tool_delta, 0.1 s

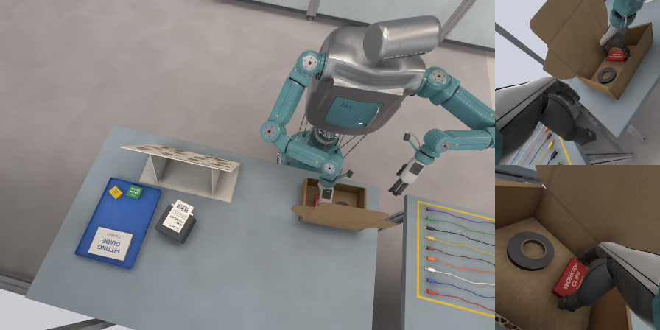R 352 1169 318, 0 100 1, -18 1 -98, 80, tips 15 1 125, 21 96 126, 4 96 125. L 629 1042 382, 0 100 -1, 50 0 86, 69, tips 15 -5 125, 21 -89 125, 4 -89 125. Base. Camera 2056, 3 92 40, 100 -3 0

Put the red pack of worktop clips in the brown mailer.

R499500511500500500486t500501500i500499500 L500500500499500500501t499501500i500501500m500500500 B500500500
